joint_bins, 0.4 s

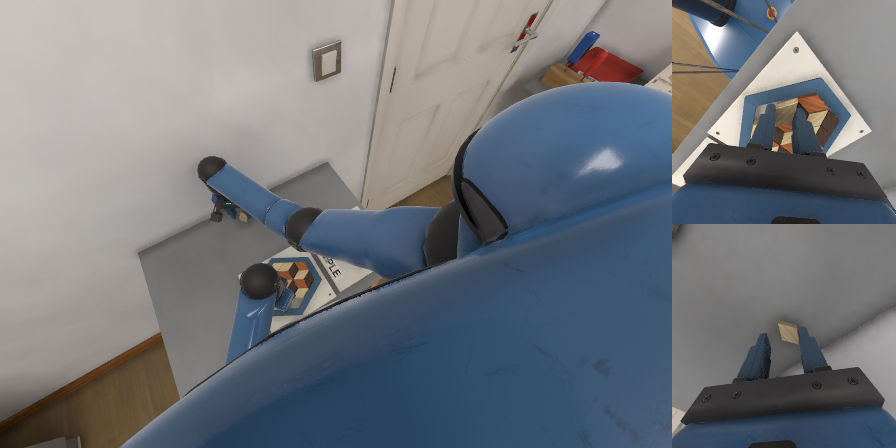R joints -20 39 52 0 -91 52, 621 -22 53, 0 0 -100, 53 85 0, 40. L joints -45 -8 120 0 -112 -13, 288 11 61, 0 0 -100, 84 54 0, 26. Torso joints 702. Base. Camera 83 -36 809, 38 -26 -89, -57 -82 0

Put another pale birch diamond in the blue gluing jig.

129 138 106 128 138 122 110 127 130 125 130 128 115 61 128 128 128 128
